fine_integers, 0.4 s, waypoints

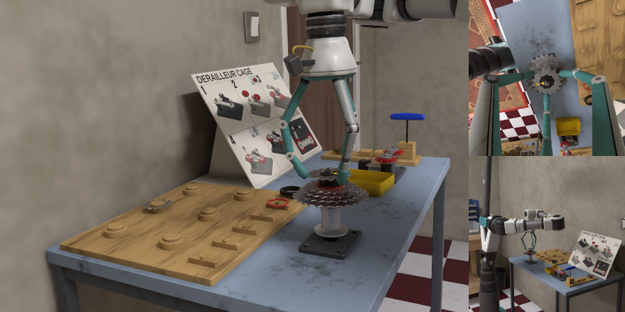R 351 -80 122, 0 0 -100, 73 -69 0, 62, tips 0 -37 199, 32 19 199, -33 19 199. Camera 110 588 322, 51 -83 -23, -86 -51 -7
35078,-7983,12168,-28838,-12433,16,6236,0,-3699,19898,3223,1892,19919,-3326,1915,19940

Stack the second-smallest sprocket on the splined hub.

35032,-8036,11642,-28834,-12435,17,4737,0,-3106,19801,2443,1412,19752,-2526,1440,19820
